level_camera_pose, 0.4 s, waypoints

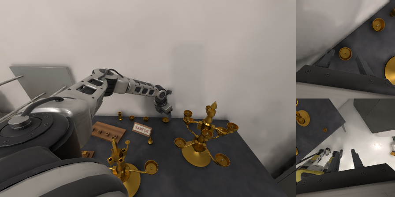R 419 189 -114, 9 98 18, 89 0 -46, 35. L 114 491 564, 27 94 20, 58 0 -81, 68. Base. Head 48 33. Camera 558, 0 54 84, 100 0 0
R605547222509598518589500454035 L528623391527594520558500419068 B500500500 E500500

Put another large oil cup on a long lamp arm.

L529633391528594520558500419068 E499500
